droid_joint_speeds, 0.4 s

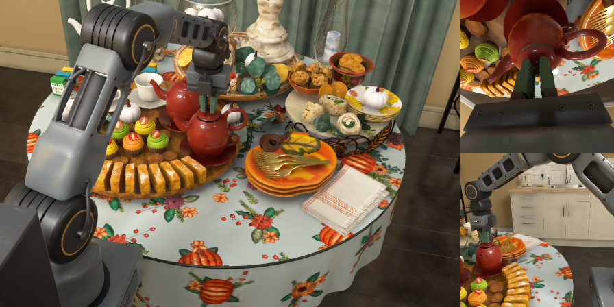R joints 15 38 79 -1 61 -15, 583 -146 939, 2 -3 -100, 0 -100 3, 12. Torso joints 461. Camera -461 -360 1634, 78 11 -62, 18 -98 5

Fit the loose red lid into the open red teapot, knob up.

[0.00, 0.03, 0.01, 0.00, -0.03, 0.00, 1.00, 0.000]
